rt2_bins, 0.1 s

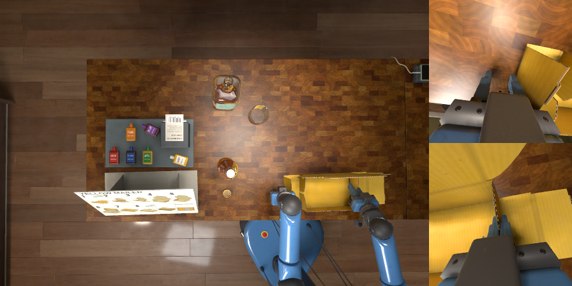R 518 -115 24, 58 4 -82, 5 -100 -1, 6. L 486 221 19, 0 -4 -100, 6 -100 4, 40. Base. Camera 692 519 1175, 2 -1 -100, 1 -100 1

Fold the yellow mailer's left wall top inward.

0 128 128 128 128 128 128 255 129 124 137 115 128 128 146 128 128 128
